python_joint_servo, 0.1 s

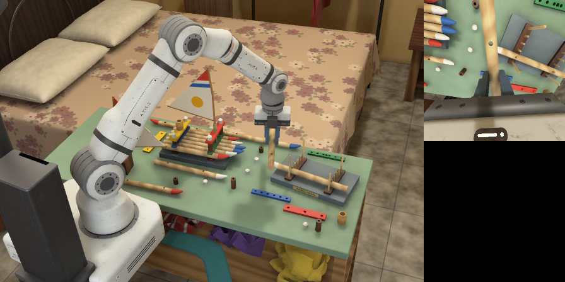R joints 27 40 93 1 46 -49, 580 -260 169, 0 1 -100, 38 -93 0, 19. Torso joints 568. Camera -648 -779 1154, 69 42 -59, 48 -87 -6
arm.servo_j([0.466, 0.700, 1.631, 0.010, 0.811, -0.862])
arm.gripper.move(0.019)
torso.move(0.568)

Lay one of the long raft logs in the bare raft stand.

arm.servo_j([0.501, 0.787, 1.489, 0.004, 0.858, -1.233])
arm.gripper.move(0.000)
